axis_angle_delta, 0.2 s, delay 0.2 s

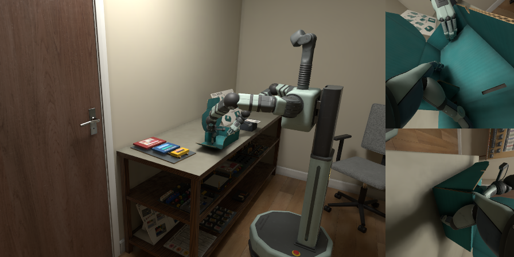R 533 -101 798, 54 -3 -84, -11 99 -11, 7, tips 13 30 104, 17 48 103, 4 52 103, -10 50 101. L 564 100 799, 0 -1 -100, -38 93 -1, 81, tips 12 31 88, 18 -110 90, 4 -110 91, -8 -115 84. Base. Camera -232 1632 1413, 51 -81 -29, -84 -54 2

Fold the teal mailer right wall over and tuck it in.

right position: -0.3 0.1 -0.5; rotation: 0.14 -0.65 0.74 0.9; gripper: 0.0; thumb: 0.0 1.8 -0.8; index: 0.0 -0.5 -0.2; middle: 0.0 0.0 0.0; ring: -0.1 0.0 0.0
left position: -2.0 1.2 4.4; rotation: -0.10 0.10 0.99 8.3; thumb: 0.1 0.1 0.0; index: 0.0 1.1 0.9; middle: 0.0 1.3 0.9; ring: -0.2 1.6 1.3
base: 0.0 0.0 0.0
